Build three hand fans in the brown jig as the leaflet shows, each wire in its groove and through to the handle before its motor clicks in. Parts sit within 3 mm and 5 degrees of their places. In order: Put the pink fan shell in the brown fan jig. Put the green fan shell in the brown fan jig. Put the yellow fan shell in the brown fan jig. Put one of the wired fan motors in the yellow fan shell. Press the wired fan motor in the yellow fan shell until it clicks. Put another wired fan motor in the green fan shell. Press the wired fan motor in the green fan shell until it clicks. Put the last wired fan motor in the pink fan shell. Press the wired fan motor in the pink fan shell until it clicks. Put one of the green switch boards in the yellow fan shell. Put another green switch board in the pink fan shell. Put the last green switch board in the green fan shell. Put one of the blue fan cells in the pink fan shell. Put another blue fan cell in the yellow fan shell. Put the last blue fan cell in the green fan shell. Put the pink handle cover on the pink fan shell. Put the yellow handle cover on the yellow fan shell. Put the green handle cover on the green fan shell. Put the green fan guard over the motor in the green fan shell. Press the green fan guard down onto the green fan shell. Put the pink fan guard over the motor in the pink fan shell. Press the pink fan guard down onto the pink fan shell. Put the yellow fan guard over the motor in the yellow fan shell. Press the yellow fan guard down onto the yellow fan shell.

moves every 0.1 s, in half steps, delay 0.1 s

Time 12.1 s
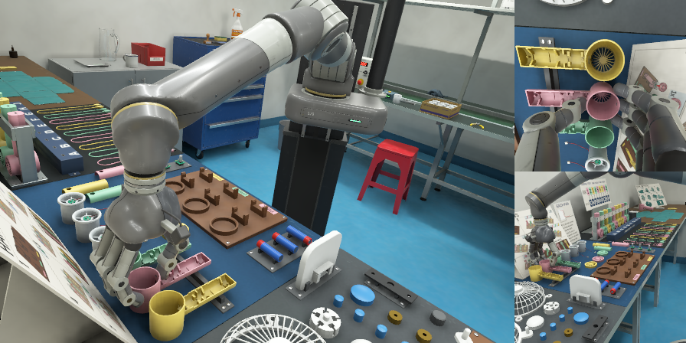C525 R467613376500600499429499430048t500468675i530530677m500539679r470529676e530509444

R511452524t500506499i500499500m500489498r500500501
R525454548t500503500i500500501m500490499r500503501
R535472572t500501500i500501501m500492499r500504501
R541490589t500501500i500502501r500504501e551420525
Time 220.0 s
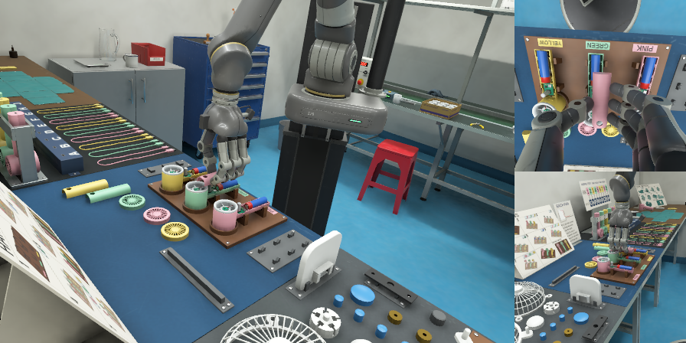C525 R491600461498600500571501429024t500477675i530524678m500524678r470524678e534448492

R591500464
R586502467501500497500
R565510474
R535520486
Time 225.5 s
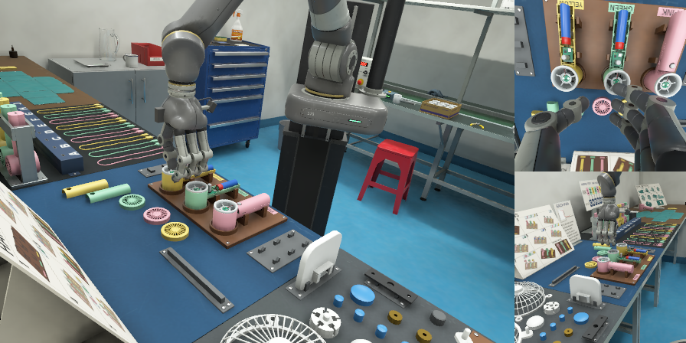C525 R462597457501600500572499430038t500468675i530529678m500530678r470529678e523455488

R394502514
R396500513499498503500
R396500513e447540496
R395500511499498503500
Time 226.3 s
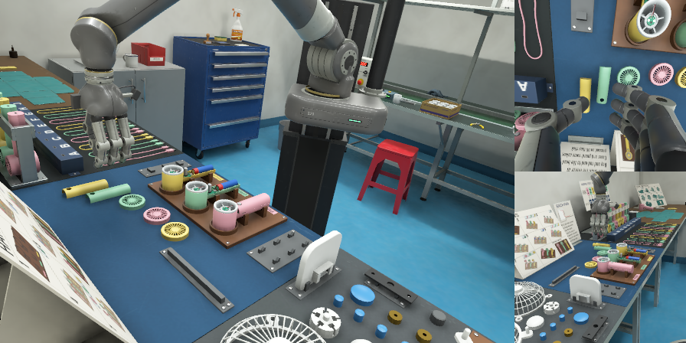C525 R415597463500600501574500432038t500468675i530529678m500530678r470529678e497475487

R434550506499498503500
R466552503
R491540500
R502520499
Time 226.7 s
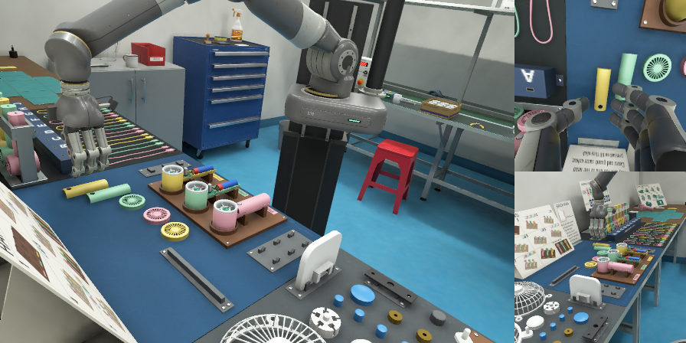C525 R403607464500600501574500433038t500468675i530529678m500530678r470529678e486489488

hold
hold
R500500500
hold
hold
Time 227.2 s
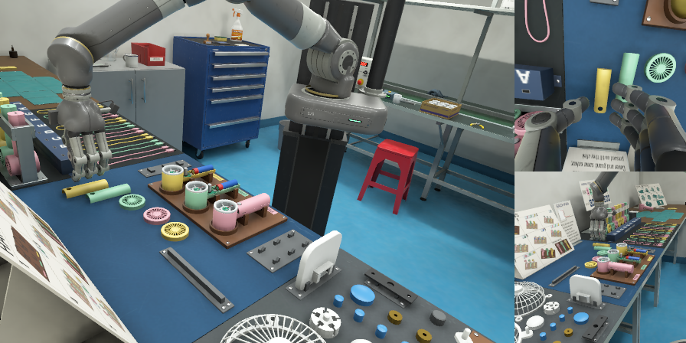C525 R403609464499600501574501433038t500468675i530529678m500530678r470529678e485490488

R502516499500504500500
R504532498501508502500
R502542499501506502500
R500542500498504501500e493524490
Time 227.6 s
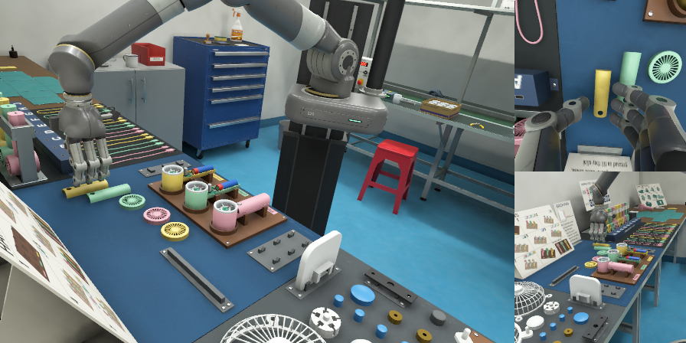C525 R403614464499600501572502431038t500468675i530529678m500530678r470529678e485492487

R501536502
R500526500
R502514499
hold
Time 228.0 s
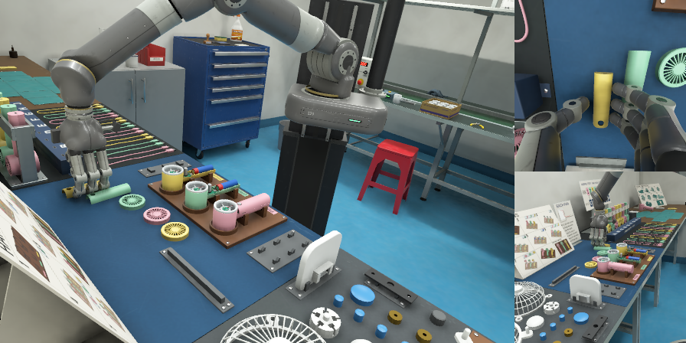C525 R403620464499600501571501430038t500468675i530528678m500529678r470529678e483496486

Ri500502500
hold
Rt500503500i500497500m500496500r500495500
Rt500504501i500496501m500495500
Rm500495500r500495500
Rt500504500i500497500m500495500r500496500
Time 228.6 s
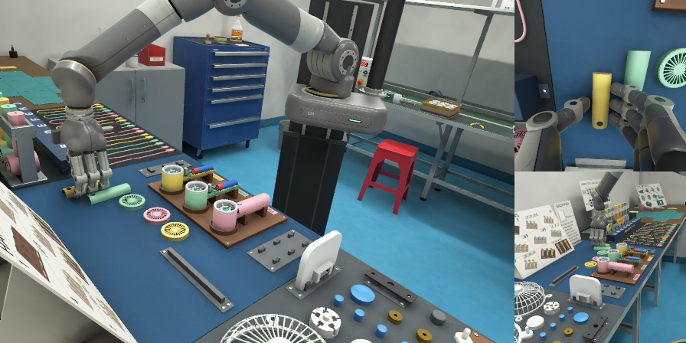C525 R403621464499600500571501430033t500471676i530525678m500526678r470526678e483496486

Rt500502500i500499500m500499500r500499500
Rt500506498i500496499m500497499r500497499
R498498501t500509497i500494499m500496499r500495499
R498482501t500512496i500492498m500494498r500493498
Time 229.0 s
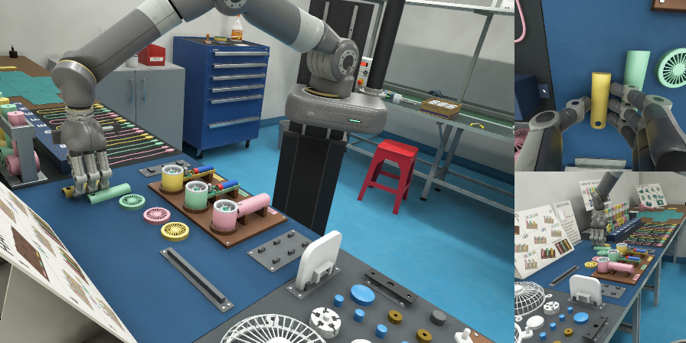C525 R404621464499600500571501430027t500474676i530524678m500523678r470523678e483496486

R500460500i500494498
R503440501i500494498m500494498
R508432503
R527434510r500494498
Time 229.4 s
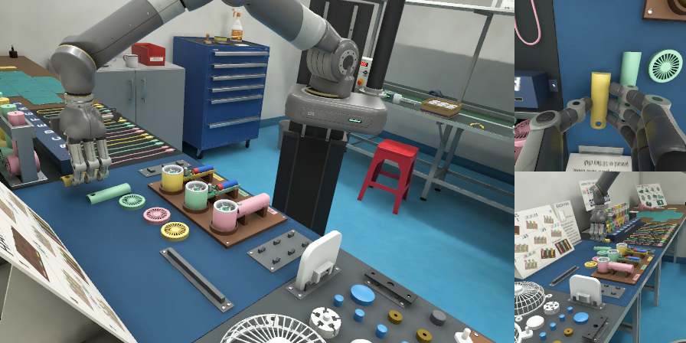C525 R404611464498600500571501430024t500475675i530522678m500522677r470522678e485491487

R548442518m500495499
R570462527502500499500
R585484536
R592496537
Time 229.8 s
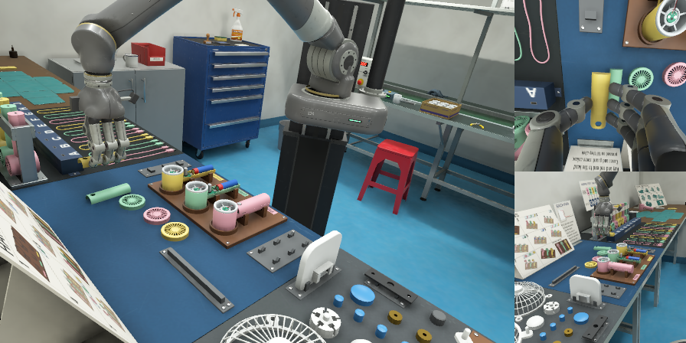C525 R416601469498600500571502430024t500475675i530522678m500522678r470522678e494476489

R595498538
R596500537e551450514
R597500539e551454514
R595500540
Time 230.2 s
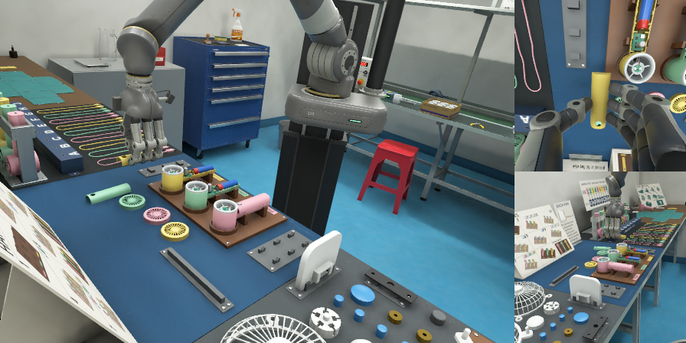C525 R437600477498600500571502430024t500475675i530522678m500522678r470522678e505463493

R593500539501502497500
R595500538
R595500538
R589500536
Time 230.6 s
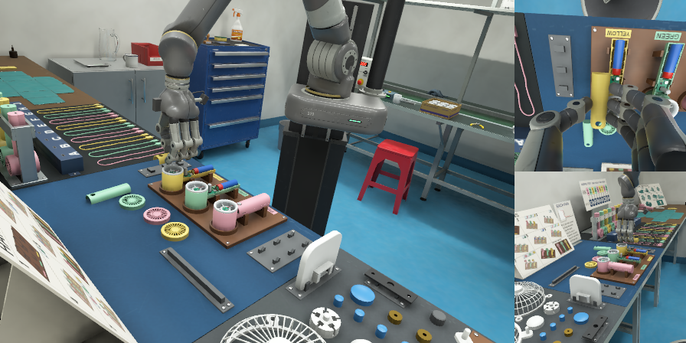C525 R459600486498600500571501429024t500475675i530522678m500522678r470522678e516453498

R579504532
R551516520
R524524509
R505516502
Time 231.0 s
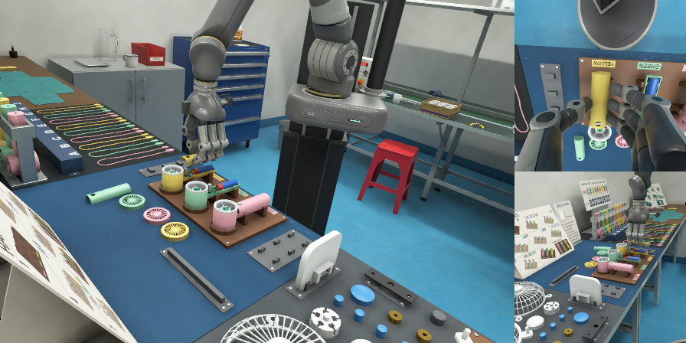C525 R473603492498600501571501429024t500475675i530522678m500522678r470522678e523448503

R500506500
hold
hold
hold
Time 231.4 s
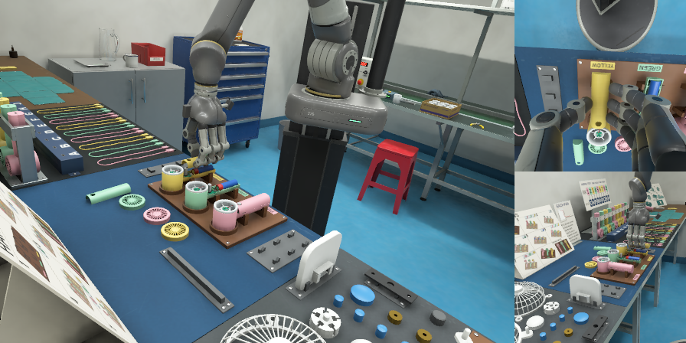C525 R473604492499600501570501429024t500475675i530522678m500522678r470522678e521449502

R497508493499500498500
R494516487497498497500
R493520490497498497500
R496520495
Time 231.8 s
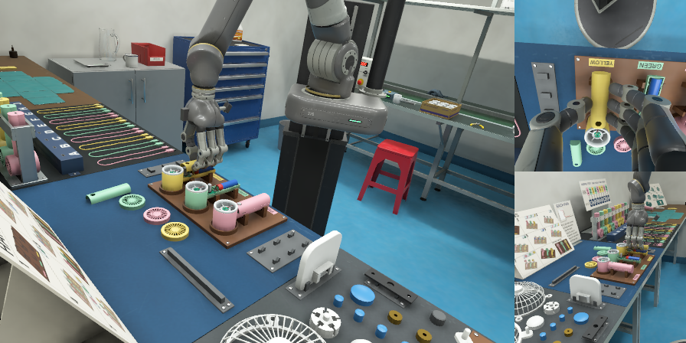C525 R472607490501600500571499430024t500475675i530522678m500522678r470522678e519450502

R499516498
R499512498
R499508498
R500502500
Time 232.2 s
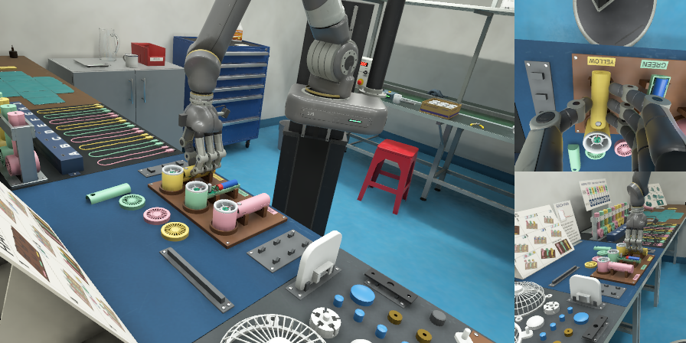C525 R472610489501600499571499430024t500475675i530522678m500522678r470522678e515453501

hold
hold
R500510500
R500516500
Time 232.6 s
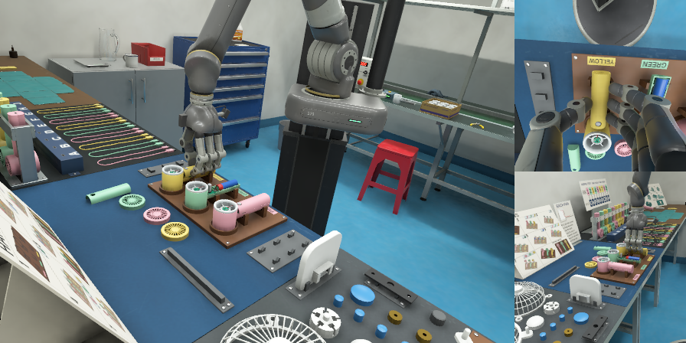C525 R472610489501600499571499430024t500475675i530522678m500522678r470522678e515453501

R500520500
R500520500t500512496i500493498m500494498
R500510500t500514495i500492498m500493498r500493498
R500502500t500517495i500491498m500492498r500491498
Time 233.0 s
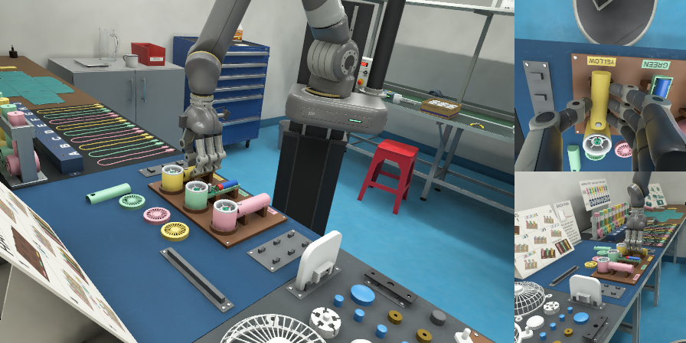C525 R472611489501600499571499430024t500475675i530522677m500522677r470522677e514453500

R500500500t500518494i500490497m500491497
hold
Rt500516494i500491497
Rt500514495i500491498m500492498r500492498
Rt500510496i500494498m500495498r500494498
Rt500504499i500498499m500498499r500498499
Rt500499500i500501500m500501500r500501500
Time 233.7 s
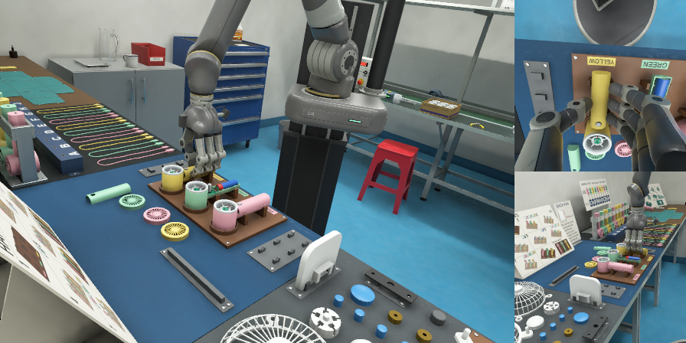C525 R472610489501600499571499430025t500474675i530523678m500523678r470522678e515453501

Rt500498500i500502500m500502500r500502500
Rt500497500i500503500m500503500r500503500
Rt500496500i500504500m500504500r500504500
Rr500504500
hold
Ri500502500m500502500r500503500
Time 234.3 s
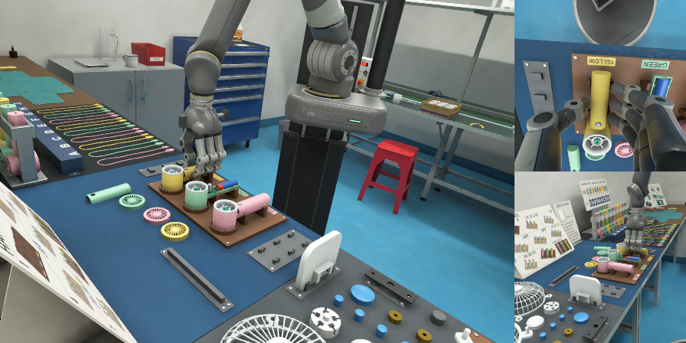C525 R472611489501600499571499430033t500471675i530527678m500527678r470526678e515453501

Rt500499500i500502500m500502500
R500496500e506498493
R500480500500502500500
R497462497500506500500
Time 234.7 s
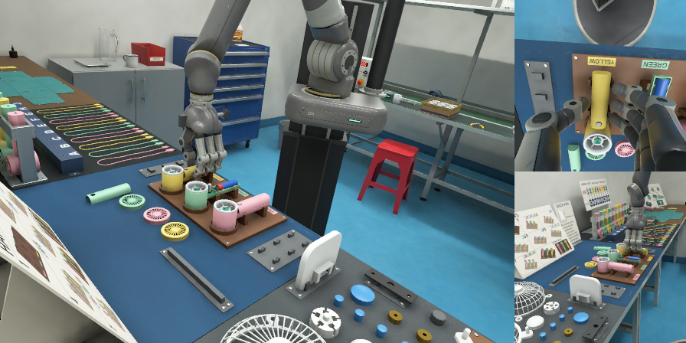C525 R472610489501600499571499430036t500469675i530529678m500529678r470529678e515453500

R489458496500518500500
R483464492500530500500
R479474488502534499500
R480486490502536499500
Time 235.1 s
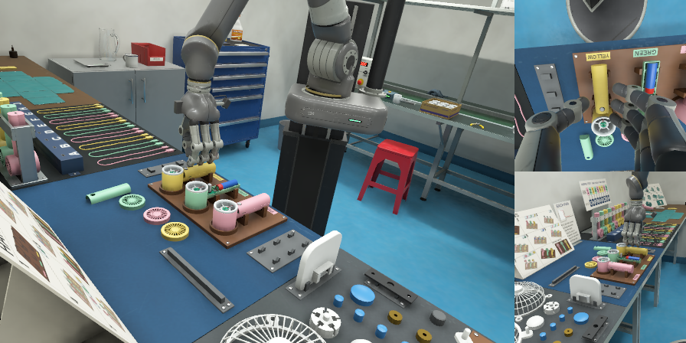C525 R469601488501600499558499419036t500469675i530529678m500529678r470529678e521449501

R480492490500536500500
R481496491500536500500
R480498490500534500500
R482500489500534500500
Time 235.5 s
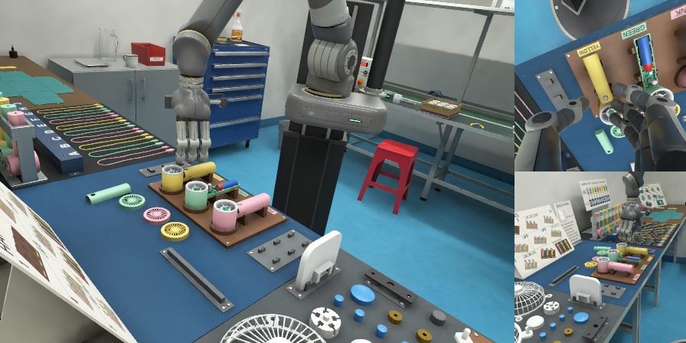C525 R465599486501600499533499406036t500469675i530529678m500529678r470529678e522450498

R482500489500536500500
R480500490500536500500
R480500490500534500500
R480500490500534500500
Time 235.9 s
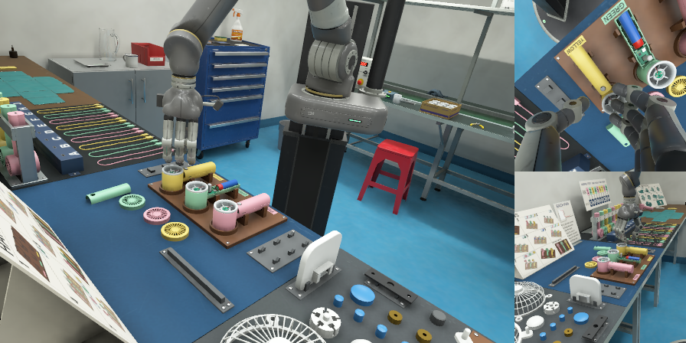C525 R460599483501600499506499400036t500469675i530529678m500529678r470529678e521453494

R480500490500536500500e499516474
R480500490500536500500
R482500489500534500500
R481500491500534500500
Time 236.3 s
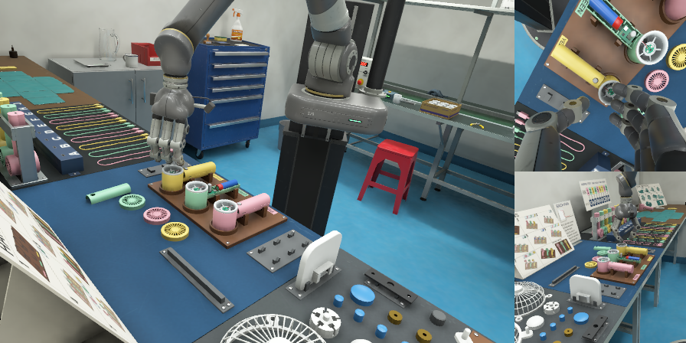C525 R456599481501600499479499402037t500469675i530529678m500529678r470529678e520456488

R481500491500536500500
R480500490500536500500
R482500489500536500500
R480500490500534500500
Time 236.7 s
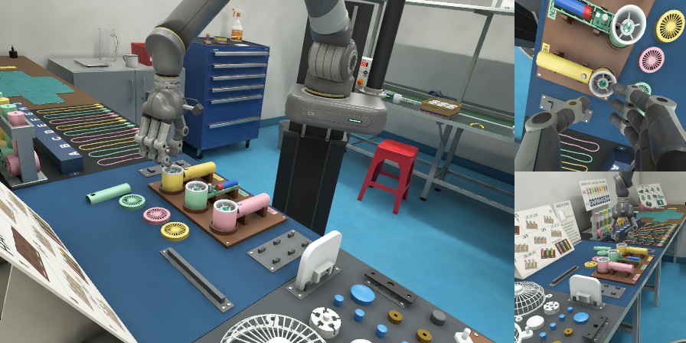C525 R451600479501600499452499412037t500469675i530529678m500529678r470529678e520459484

R480500490500534500500
R482500489500536500500
R480500490500536500500
R481500491500534500500
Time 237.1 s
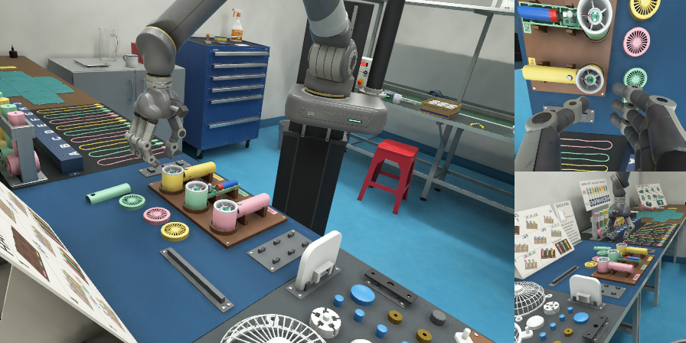C525 R447599476501600499430500429037t500469675i530529678m500529678r470529678e519463479

R480500490500534500500e500522476
R482500489500534500500e501524473
R482500489500536500500
R480500490500536500500
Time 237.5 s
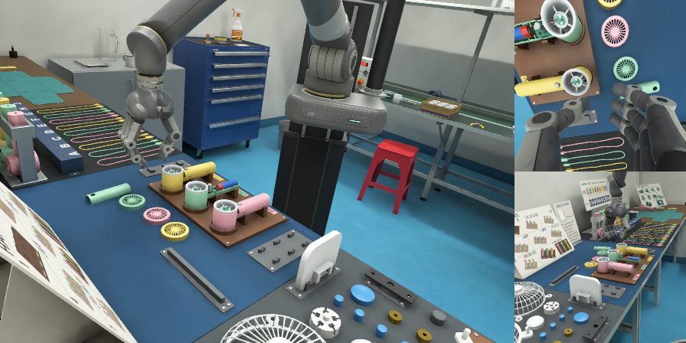C525 R442599474501600499413500450037t500469675i530529678m500529678r470529678e519468474

R480500490500536500500
R480500490500534500500
R482500491500534500500
R481498491500536500500
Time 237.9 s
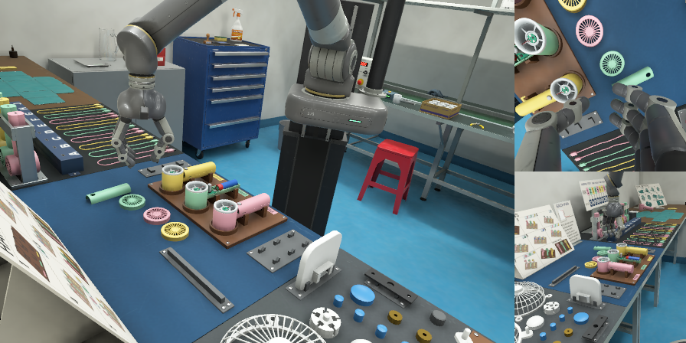C525 R438599472501600499403501476037t500469675i530529678m500529678r470529678e518472470

R480500490500536500500
R480500490500534500500
R480500490500534500500
R480500490500536500500
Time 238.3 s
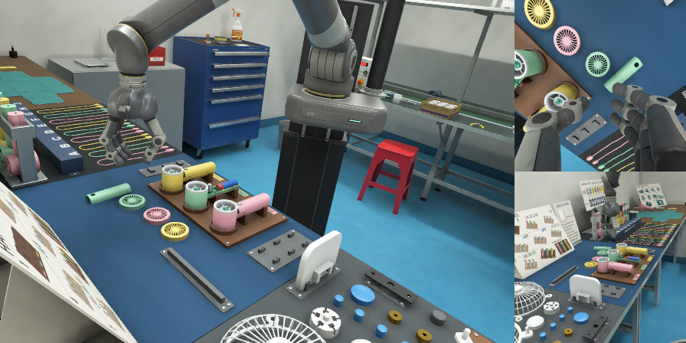C525 R433599470501600499400501504037t500469675i530529678m500529678r470529678e517477466

R480502490500536500500
R480504490500534500500
R480504490500534500500
R480506490500536500500e493534481
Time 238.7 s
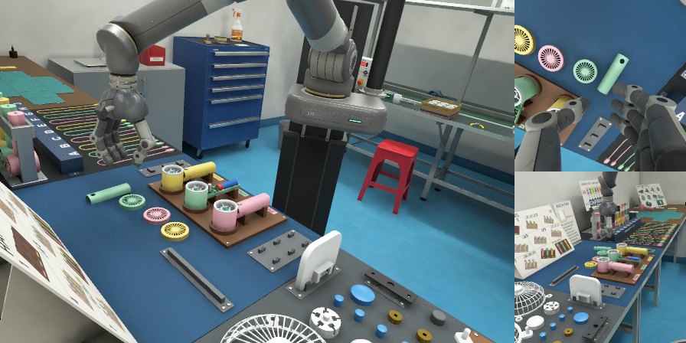C525 R429600467501600499405501531037t500469675i530529678m500529678r470529678e515483463

R477510489500536500500
R475514485500534500500
R472520487501534502500
R472528487500534500500
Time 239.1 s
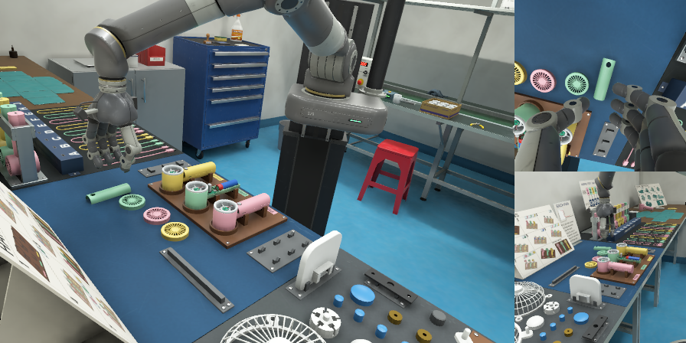C525 R423602465501600499417501556037t500469675i530529678m500529678r470529678e513491459

R476530487500528500500
R480528490498520501500
R489516496499510503500
hold
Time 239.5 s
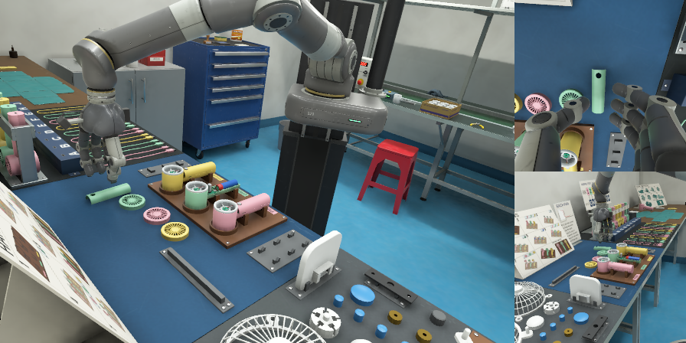C525 R418609462501600499430502571037t500469675i530529678m500529678r470529678e508500458

hold
hold
hold
R502516499500496500500
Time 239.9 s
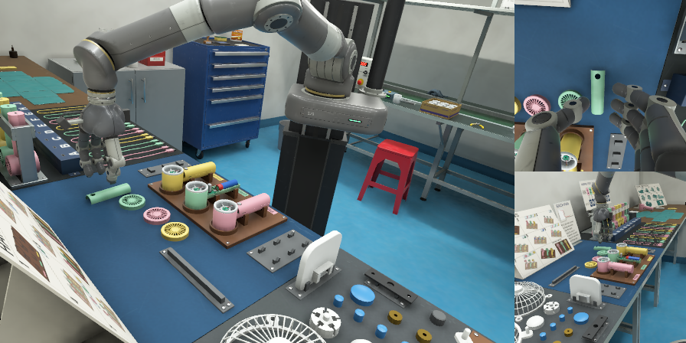C525 R418609462501600499430501571037t500469675i530529678m500529678r470529678e508500458

R504532498499494498500
R503542501
R503542501500498500500
R502536499
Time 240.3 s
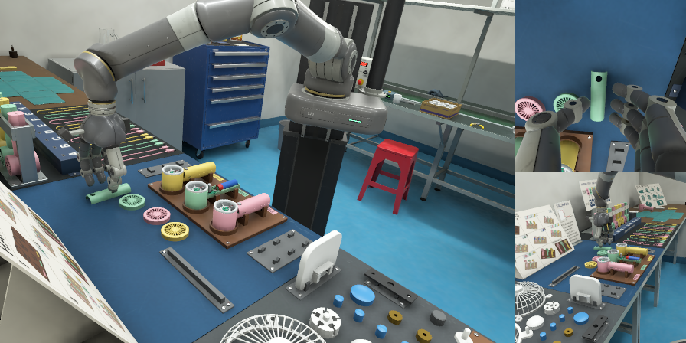C525 R419615462502600499428502569037t500469675i530529678m500529678r470529678e507503457

R502528499
R500514500
hold
R500502500t500499501
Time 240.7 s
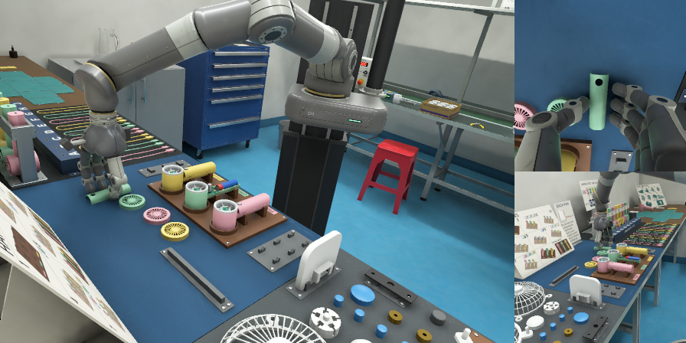C525 R419621462501600499427502569036t500469675i530529678m500529678r470529678e506506457

Ri500501501
Rt500503501i500497501m500497501r500497501
Rt500505500i500496500m500496500r500496500
Rt500506500i500495500m500496500r500496500
Rt500501500i500499500m500499500r500499500
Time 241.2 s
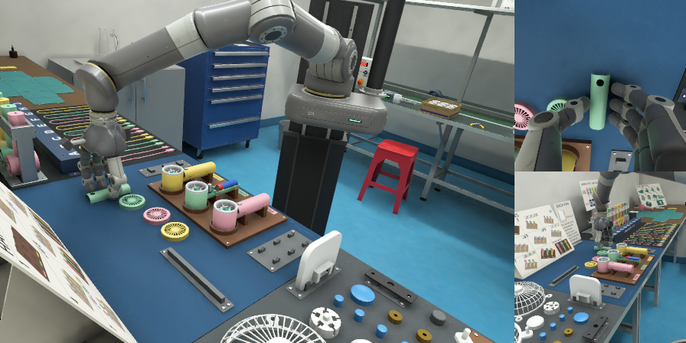C525 R419621462501600499427501569032t500471676i530527678m500526678r470527678e506506457

R502502499t500504499i500498500m500498500r500498500
Rt500508497i500496499m500496499r500495499
Rt500512496i500494498m500493498r500493498
hold
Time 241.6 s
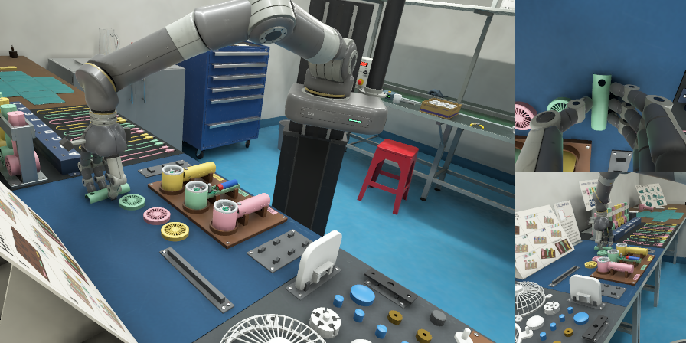C525 R419621462501600499427501569026t500475675i530524678m500524678r470524678e506506457

R500498500i500494499
R500482500
R500460500e511482499
R503442501t500509497m500494499r500494499
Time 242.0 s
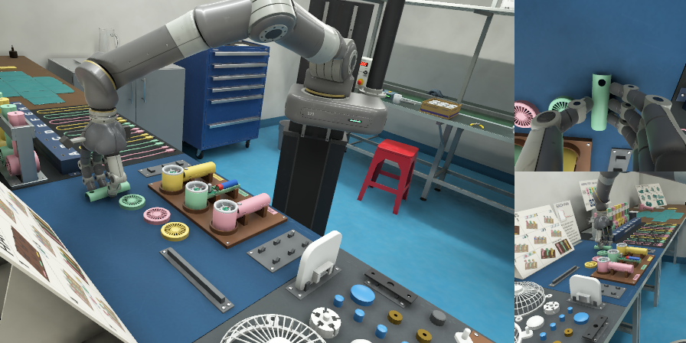C525 R419618462501600499427502569024t500476675i530523678m500524677r470524677e506505457

R509434500
R526434503
R547442507
R571462511
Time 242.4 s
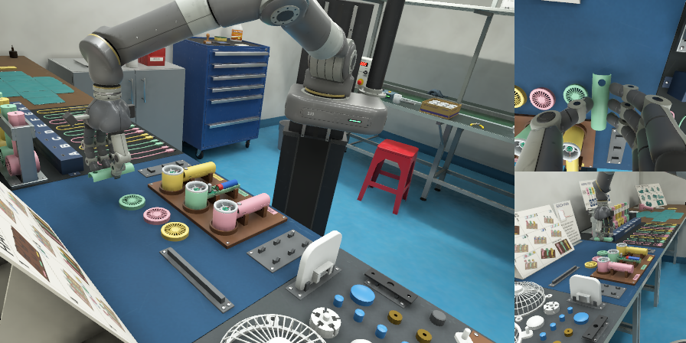C525 R423604462501600499427502569024t500476675i530523678m500523678r470523678e511496457

R589482516
R598494516502502499500e574460488
R600498515e575466490
R602502515e573464497
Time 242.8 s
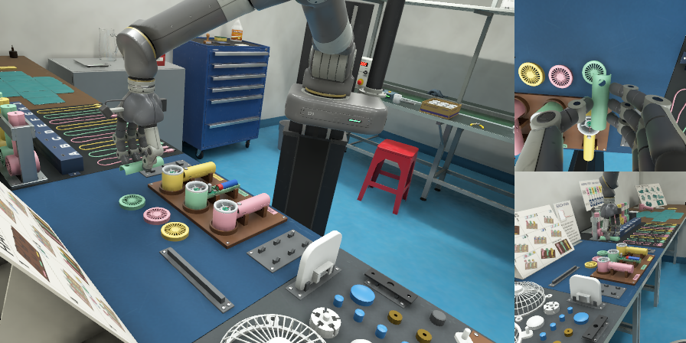C525 R443600466500600499428501569024t500476675i530523678m500523678r470523678e526485456

R600502515e572464502
R600500515501502497500e571466507
R600500515e572468508
R600500515e572468513
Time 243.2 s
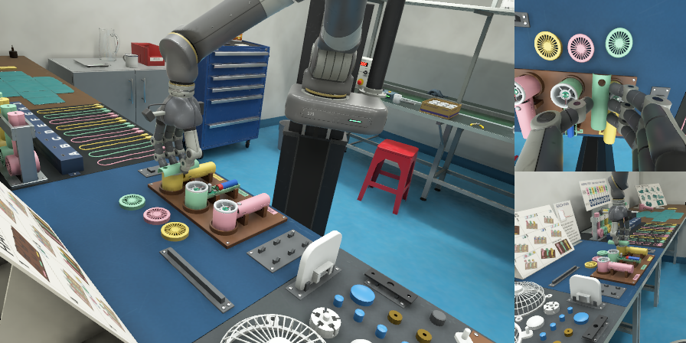C525 R465600469501600499429501570024t500476675i530523678m500523678r470523678e543476456

R600500515e572468517
R593502516502502499500e571474520
R584504514e561480518
R555514510e534494506
